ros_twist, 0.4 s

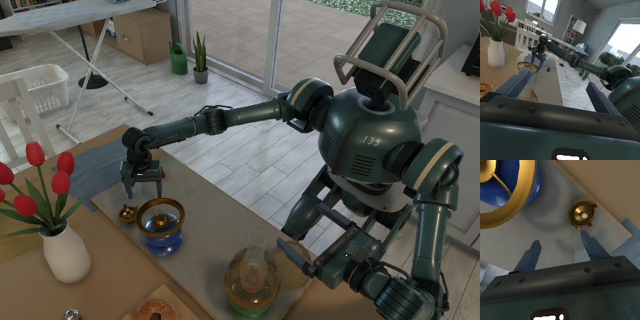R 594 -368 89, 2 -1 -100, 83 -56 3, 78. L 482 140 332, -3 -100 -7, -99 2 17, 110. Base. Camera 889 381 880, -52 -56 -64, -76 65 4

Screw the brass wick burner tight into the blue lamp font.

right_twist: {linear: {x: 0.000, y: 0.000, z: 0.000}, angular: {x: 0.00, y: 0.02, z: 0.00}}
right_gripper: {position: 0.078}
left_twist: {linear: {x: 0.000, y: 0.000, z: 0.000}, angular: {x: 0.00, y: 0.00, z: 0.00}}
left_gripper: {position: 0.110}
cmd_vel: {linear: {x: 0.087, y: -0.014}, angular: {z: 0.000}}
